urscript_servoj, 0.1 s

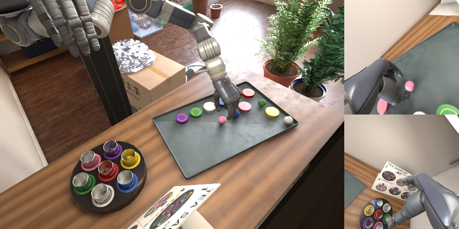R joints -41 103 29 68 -59 -116 -14, 532 -69 469, 0 0 -100, 100 0 0, 96, tips 15 -12 123, 21 106 124, 4 106 125, -13 107 122, -28 104 102. L joints 66 59 -84 96 39 -64 33, 549 294 57, 4 0 -100, -100 -4 -4, 25, tips 15 -19 124, 15 -75 125, 7 -43 74, -10 -40 66, -22 -39 59. Torso joints 565. Base. Camera 934 -98 624, -62 29 -73, 49 87 -8
servoj([-0.7206, 1.7891, 0.5026, 1.1870, -1.0288, -2.0203, -0.2366]) # right
rq_move(0) # right
set_thumb([0.015, -0.012, 0.123]) # right
set_index([0.021, 0.106, 0.124]) # right
set_middle([0.004, 0.106, 0.125]) # right
set_ring([-0.013, 0.107, 0.122]) # right
set_little([-0.028, 0.104, 0.102]) # right
servoj([1.1457, 1.0296, -1.4722, 1.6792, 0.6835, -1.1145, 0.5705]) # left
rq_move(190) # left
set_thumb([0.015, -0.019, 0.124]) # left
set_index([0.015, -0.075, 0.125]) # left
set_middle([0.007, -0.043, 0.074]) # left
set_ring([-0.010, -0.040, 0.066]) # left
set_little([-0.022, -0.039, 0.059]) # left
set_torso([0.565])
set_base([0.000, 0.000, 0.0000])

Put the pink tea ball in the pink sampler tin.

servoj([1.1422, 1.0145, -1.4831, 1.6622, 0.6698, -1.0983, 0.5626]) # left
set_middle([0.007, -0.043, 0.075]) # left
set_little([-0.021, -0.039, 0.059]) # left
